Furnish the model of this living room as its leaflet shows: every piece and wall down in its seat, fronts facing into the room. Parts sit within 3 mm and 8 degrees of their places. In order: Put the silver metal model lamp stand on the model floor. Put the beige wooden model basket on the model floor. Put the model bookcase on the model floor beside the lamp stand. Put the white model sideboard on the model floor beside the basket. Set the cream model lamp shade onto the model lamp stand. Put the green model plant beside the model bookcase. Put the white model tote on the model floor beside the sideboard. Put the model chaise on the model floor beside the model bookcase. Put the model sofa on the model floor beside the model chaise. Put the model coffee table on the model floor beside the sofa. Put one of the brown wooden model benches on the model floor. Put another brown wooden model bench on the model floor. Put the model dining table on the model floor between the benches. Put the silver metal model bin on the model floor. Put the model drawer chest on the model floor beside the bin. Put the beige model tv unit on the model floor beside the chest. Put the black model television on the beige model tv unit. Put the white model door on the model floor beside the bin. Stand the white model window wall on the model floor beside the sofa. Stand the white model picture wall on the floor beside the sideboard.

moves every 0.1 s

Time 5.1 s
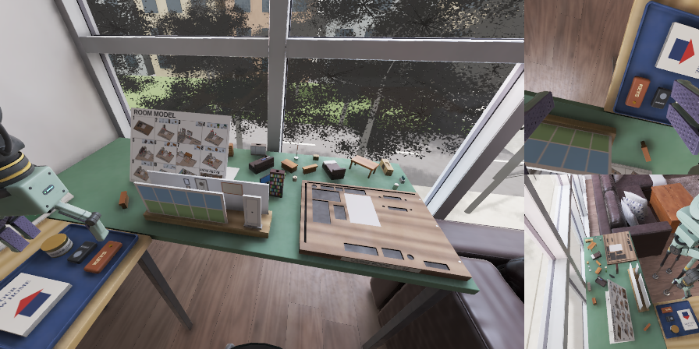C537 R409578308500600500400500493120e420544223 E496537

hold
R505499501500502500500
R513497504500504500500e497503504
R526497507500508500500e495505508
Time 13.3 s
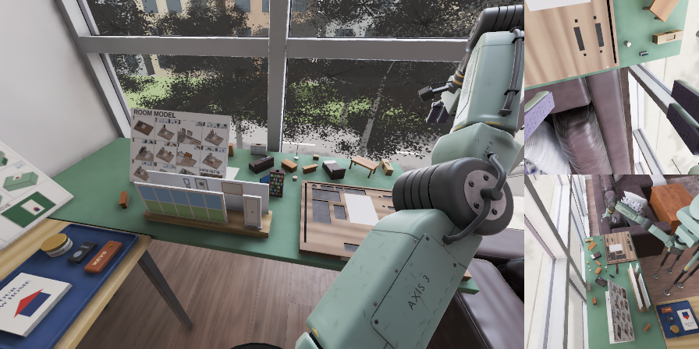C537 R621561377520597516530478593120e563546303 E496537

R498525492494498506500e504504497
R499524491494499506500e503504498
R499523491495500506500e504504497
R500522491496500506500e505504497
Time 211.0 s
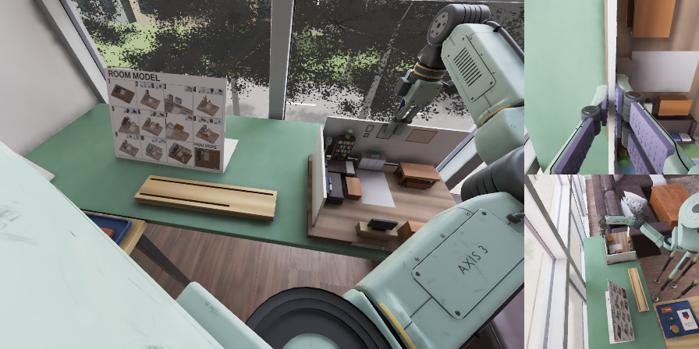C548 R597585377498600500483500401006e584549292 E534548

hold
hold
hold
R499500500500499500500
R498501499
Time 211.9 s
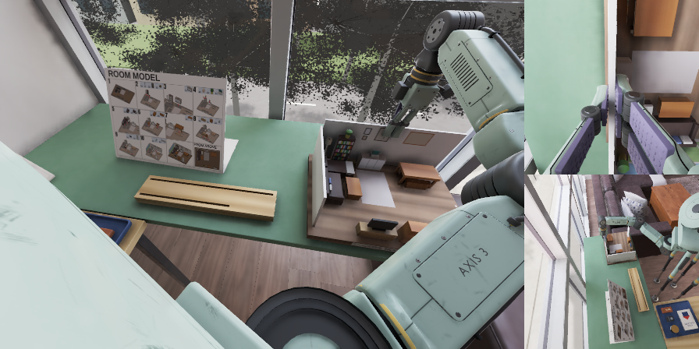C548 R597587377498600500484500401006e585551291 E534548

R503502499500500499500
R501503500
R500505501500500498500
R499506501
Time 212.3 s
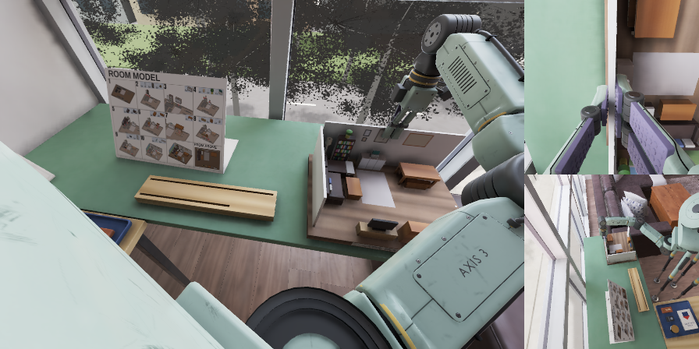C548 R597589377499600500484500401006e585551291 E534548

R499505500
R499505500500499499500
R499504500
R499504500
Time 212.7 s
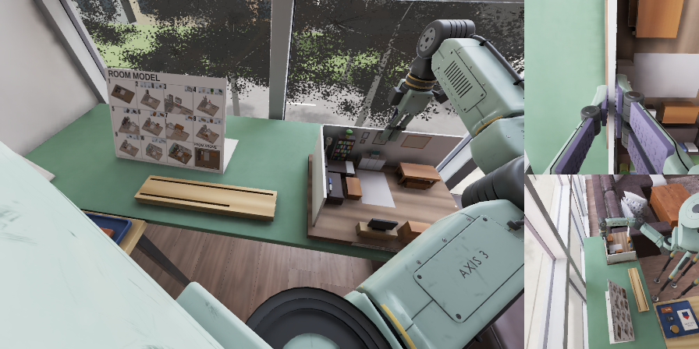C548 R596591377500600500484500401006e586552290 E534548

hold
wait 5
R499499500
hold
hold
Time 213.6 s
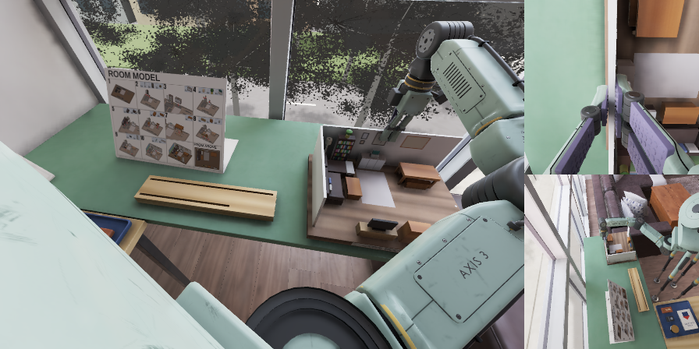C548 R596591377500600500484500401006e586553290 E534548

hold
R500500500500500500510
R500500500500500500503
R500499500
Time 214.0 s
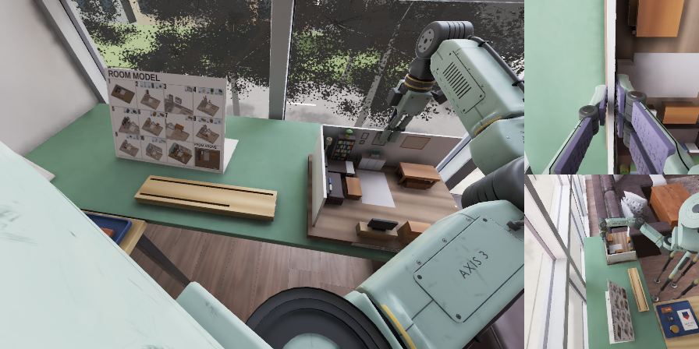C548 R596591377500600500484500401008e586553290 E534548

R500496500
R500491500
R500487500e496490501
R500484500
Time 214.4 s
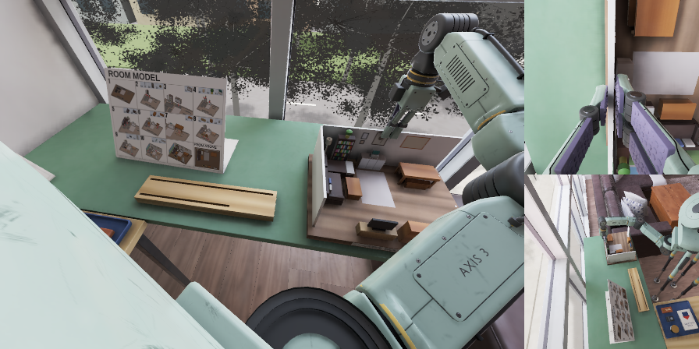C548 R596587377500600500484500401008e585551291 E534548

R500483500
R499484500
R500487500
R500490500
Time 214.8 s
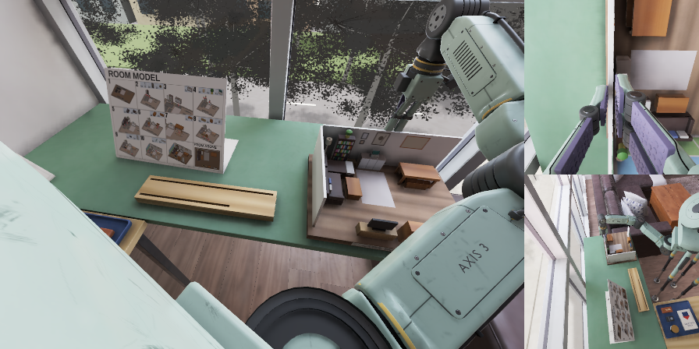C548 R596581377500600500484500401008e583547292 E534548

R500495500
hold
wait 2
R498494497500500500540
R495486493500500500540
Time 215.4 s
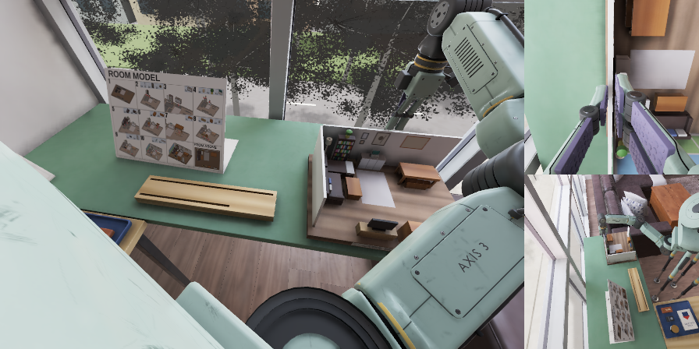C548 R596580377500600500484500401009e583547292 E534548

R492478488500500500540
R491475486500500500540e500485489
R491475486500500500540
R492478488500500500540
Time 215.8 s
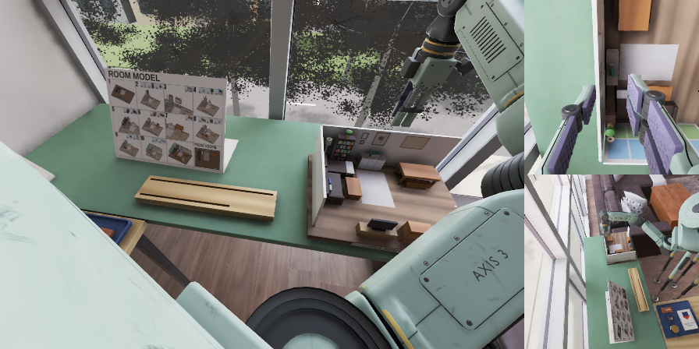C548 R592570372501600501484501401041e583541288 E534548

R494484491500500500540
R496489494499500501540
R498494497499500501540
R500498499500500500540
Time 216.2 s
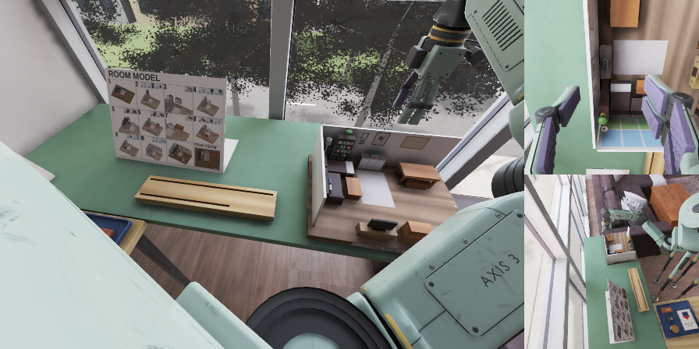C548 R590565369500600500484500401077e583539286 E534548

R500500500500500500540
R500501500500500500535
hold
hold
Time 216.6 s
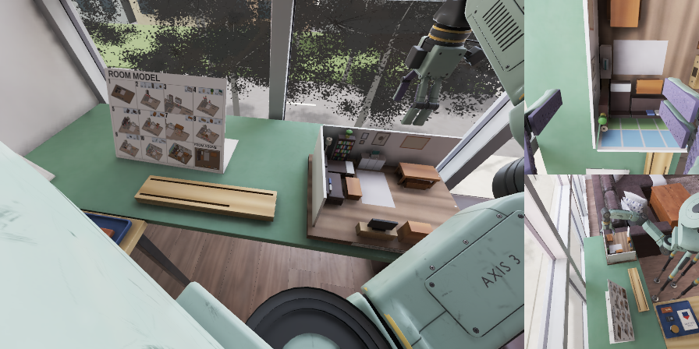C548 R590565369500600500484500401112e583539286 E534548

hold
R499499492
R499498482
R498497469e512497469
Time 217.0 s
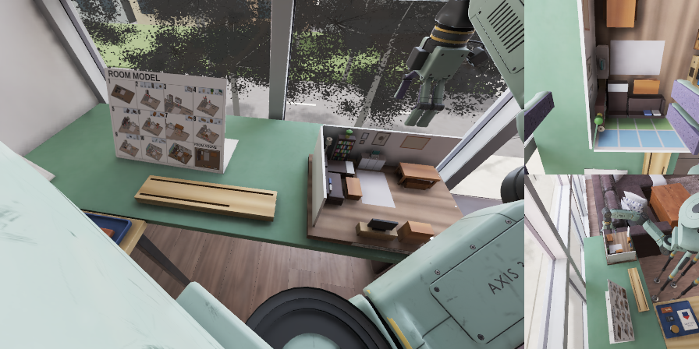C548 R590565366500600500484500401120e585539282 E534548

R497496461e513496461
R497496458e512497459
R497496459e510499462
R497498463e508501466
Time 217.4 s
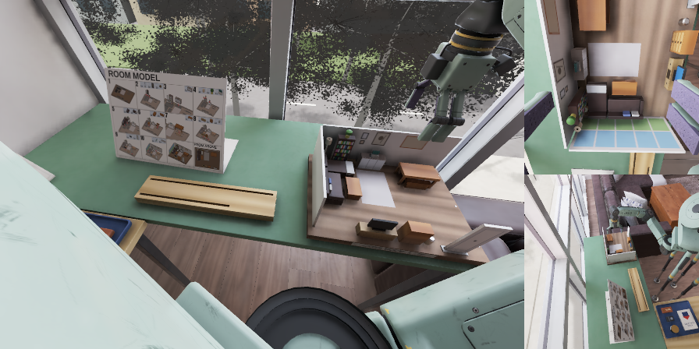C548 R589563349501600501484501401120e590538266 E534548

R498498469e505500473
R498498478
R499498485
R499500492
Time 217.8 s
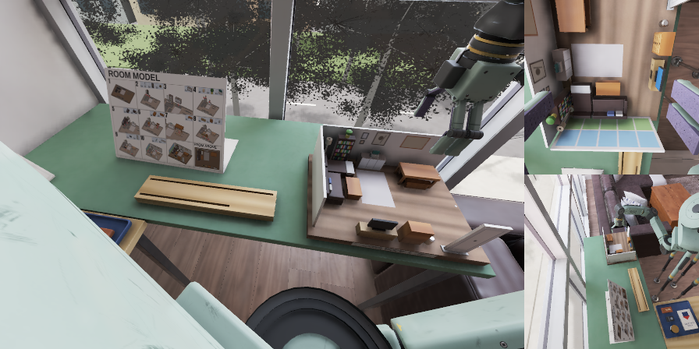C548 R588562340501600501484501401120e591538257 E534548

R500500497
hold
hold
hold
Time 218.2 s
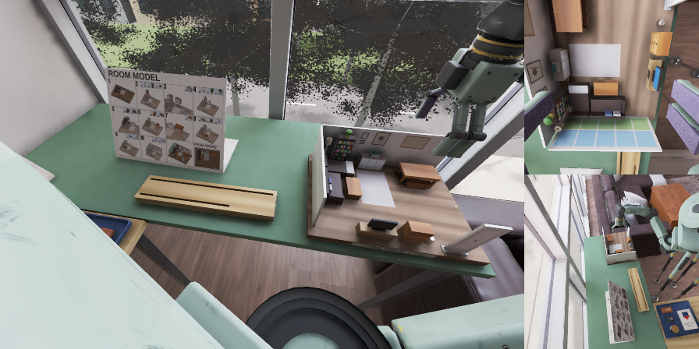C548 R588562339500600500484500401120e591538256 E534548

hold
hold
hold
hold
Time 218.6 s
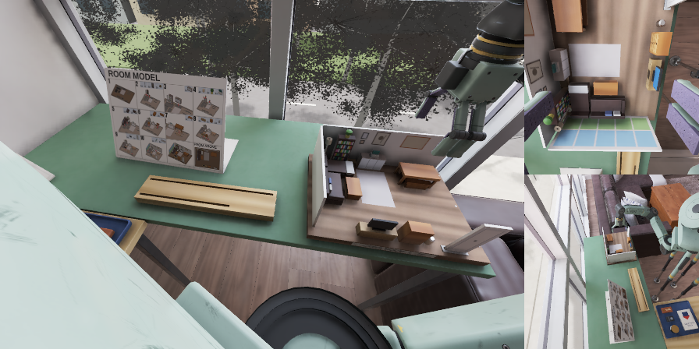C548 R588562339500600500484500401120e591538256 E534548

hold
hold
hold
hold
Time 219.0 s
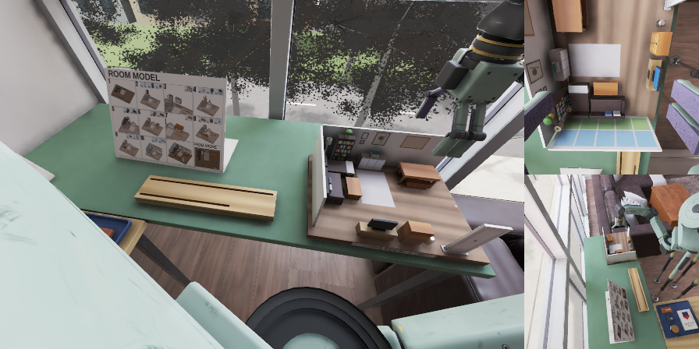C548 R588562339500600500484500401120e591538256 E534548

done
